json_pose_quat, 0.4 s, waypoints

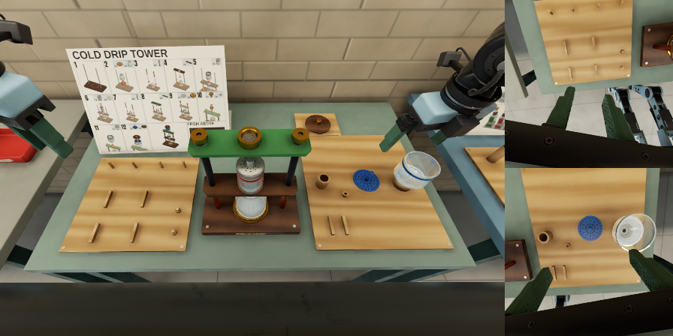R 494 -334 215, 13 2 -99, 16 -99 0, 108. L 416 321 296, 1 0 -100, -33 -94 0, 39. Base. Head 0 55. Camera 177 0 573, 57 0 -82, 0 -100 0
{"right": {"position": [0.494, -0.334, 0.215], "rotation": [0.004, -0.995, -0.079, -0.065], "gripper": 0.108}, "left": {"position": [0.416, 0.321, 0.296], "rotation": [0.001, -0.986, 0.168, -0.005], "gripper": 0.039}, "base": [0.000, 0.000, 0.000], "head": [-0.001, 0.960]}

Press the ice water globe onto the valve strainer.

{"right": {"position": [0.509, -0.438, 0.149], "rotation": [0.007, -0.995, -0.048, -0.086]}, "left": {"position": [0.416, 0.321, 0.295]}}
